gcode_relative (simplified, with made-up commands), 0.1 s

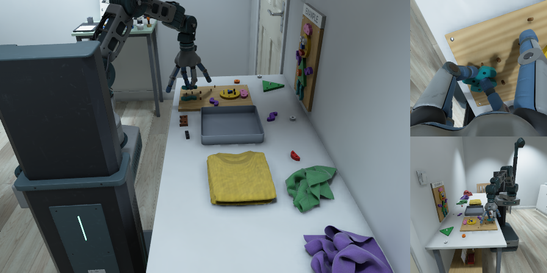R 549 -269 61, 0 0 -100, -90 -45 0, 12, tips 0 -14 157, 100 0 155, 0 16 157, -100 0 155. Base. Camera -801 -298 644, 84 -2 -54, -4 -100 -3

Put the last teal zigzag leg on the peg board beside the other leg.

G91 G1 X-0.1 Y0.3 Z-3.1 A0.0 B0.0 C0.0 S0.0
